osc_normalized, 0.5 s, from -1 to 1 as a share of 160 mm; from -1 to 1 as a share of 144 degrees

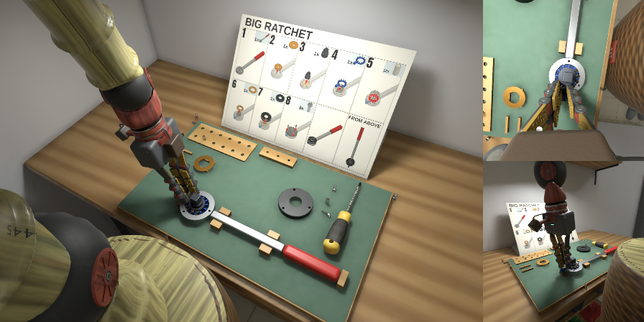R 328 106 60, 2 -19 -98, -99 -12 1, 14. Camera 18 -244 654, 56 35 -75, 47 -88 -6

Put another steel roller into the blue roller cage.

[0.424, 0.242, 0.086, 0.019, 0.007, 0.155, 0.75]
